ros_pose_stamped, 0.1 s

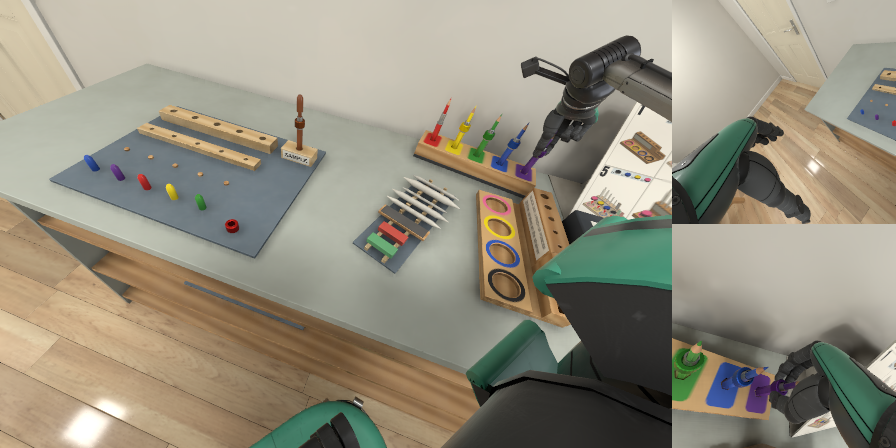R 341 -770 913, -14 -2 -99, 23 -97 -1, 13, tips 19 33 123, 23 61 125, 6 60 125, -10 42 56, -22 42 51. L 485 287 1289, 0 0 -100, -95 -30 0, 96, tips 15 12 123, 21 -106 124, 4 -106 125, -13 -107 122, -28 -104 102. Base. Head -32 39. Camera 163 -46 1214, 51 -42 -76, -52 -84 11
right_pose: {position: {x: 0.3413, y: -0.7699, z: 0.9132}, orientation: {x: 0.991, y: 0.117, z: -0.068, w: 0.001}}
right_gripper: {position: 0.0129}
right_thumb: {thumb_x: 0.0194, thumb_y: 0.0326, thumb_z: 0.1235}
right_index: {index_x: 0.0231, index_y: 0.0613, index_z: 0.1248}
right_middle: {middle_x: 0.0056, middle_y: 0.0596, middle_z: 0.1248}
right_ring: {ring_x: -0.0104, ring_y: 0.0425, ring_z: 0.0561}
right_little: {little_x: -0.0217, little_y: 0.0416, little_z: 0.0512}
left_pose: {position: {x: 0.4846, y: 0.2871, z: 1.2894}, orientation: {x: -0.806, y: 0.592, z: 0.000, w: 0.001}}
left_gripper: {position: 0.0960}
left_thumb: {thumb_x: 0.0151, thumb_y: 0.0120, thumb_z: 0.1231}
left_index: {index_x: 0.0211, index_y: -0.1057, index_z: 0.1242}
left_middle: {middle_x: 0.0040, middle_y: -0.1062, middle_z: 0.1253}
left_ring: {ring_x: -0.0125, ring_y: -0.1069, ring_z: 0.1215}
left_little: {little_x: -0.0281, little_y: -0.1044, little_z: 0.1022}
base: {forward: 0.0000, left: 0.0000, turn_left: 0.000}
head: {pan: -0.566, tilt: 0.683}

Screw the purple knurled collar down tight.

right_pose: {position: {x: 0.3421, y: -0.7692, z: 0.9130}, orientation: {x: 0.991, y: 0.117, z: -0.068, w: 0.001}}
right_gripper: {position: 0.0005}
right_thumb: {thumb_x: 0.0174, thumb_y: 0.0476, thumb_z: 0.1185}
right_index: {index_x: 0.0215, index_y: 0.0516, index_z: 0.1219}
right_middle: {middle_x: 0.0059, middle_y: 0.0512, middle_z: 0.1206}
right_ring: {ring_x: -0.0106, ring_y: 0.0428, ring_z: 0.0559}
right_little: {little_x: -0.0213, little_y: 0.0415, little_z: 0.0512}
left_pose: {position: {x: 0.4846, y: 0.2874, z: 1.2895}, orientation: {x: -0.806, y: 0.592, z: 0.000, w: 0.001}}
head: {pan: -0.566, tilt: 0.681}
